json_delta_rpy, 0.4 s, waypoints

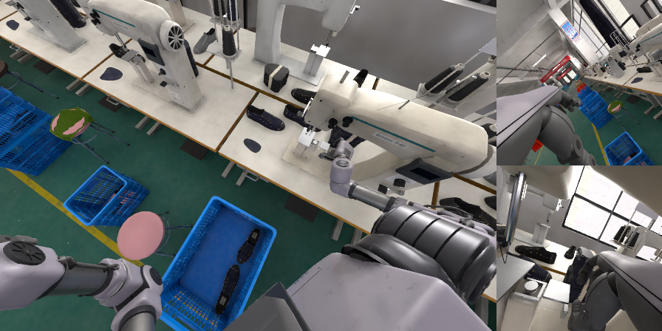R 274 -583 196, 34 -26 -91, 20 -92 34, 16, tips 15 25 109, 23 67 110, 5 44 74, -11 40 66, -27 38 59. L 494 370 575, 41 22 -89, -83 -30 -46, 96, tips 15 12 123, 26 -105 124, 5 -106 125, -16 -106 122, -40 -102 103. Base. Head -35 69. Camera 206 -32 925, 30 -21 -93, -57 -82 0

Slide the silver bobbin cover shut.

{"right": {"position": {"x": -7.9, "y": -2.5, "z": -19.5}, "rotation": {"roll": -0.5, "pitch": -0.2, "yaw": -0.2}, "grip": 0.17, "thumb": {"thumb_x": -0.1, "thumb_y": -0.5, "thumb_z": 0.0}, "index": {"index_x": 0.4, "index_y": 0.7, "index_z": -0.1}, "middle": {"middle_x": 0.0, "middle_y": 0.0, "middle_z": 0.1}, "ring": {"ring_x": 0.0, "ring_y": 0.0, "ring_z": 0.1}, "little": {"little_x": 0.0, "little_y": 0.0, "little_z": 0.1}}, "left": {"position": {"x": 0.5, "y": 0.4, "z": -0.1}}, "base": {"forward": 0.1, "left": 0.1, "turn_left": 0.0}}
